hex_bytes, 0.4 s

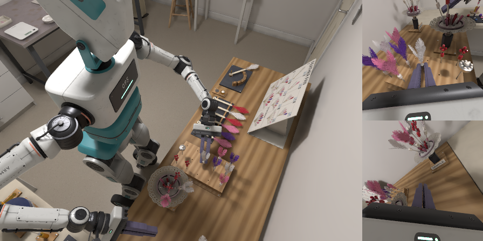R -107 870 128, 87 50 -6, -46 75 -48, 4. L 96 935 433, -11 57 -81, -99 -1 13, 11. Base. Camera 1006, -1 82 58, 100 1 0

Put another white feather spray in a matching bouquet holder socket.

800800800800800800F228C180677B8097DE811EF7800800800
